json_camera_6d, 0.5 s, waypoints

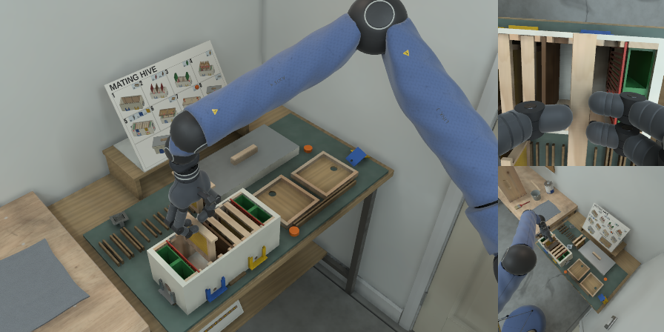R -136 152 1280, 5 74 68, -73 49 -48, 13, tips 0 -19 158, 15 16 160, -15 16 160. Base. Camera 1189, -1 -75 -66
{"arm": {"position": [-0.136, 0.152, 1.280], "rotation": [0.681, 0.470, -0.562, -0.730, 0.488, -0.478], "gripper": 0.013, "thumb": [0.000, -0.019, 0.158], "index": [0.015, 0.016, 0.160], "middle": [-0.015, 0.016, 0.160]}, "base": [0.000, 0.000, 0.000]}

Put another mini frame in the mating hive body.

{"arm": {"position": [-0.135, 0.197, 1.319], "rotation": [0.680, 0.449, -0.580, -0.730, 0.493, -0.474], "gripper": 0.000, "thumb": [0.000, -0.013, 0.155], "index": [0.015, 0.013, 0.159], "middle": [-0.015, 0.012, 0.158]}, "base": [0.000, 0.000, 0.000]}
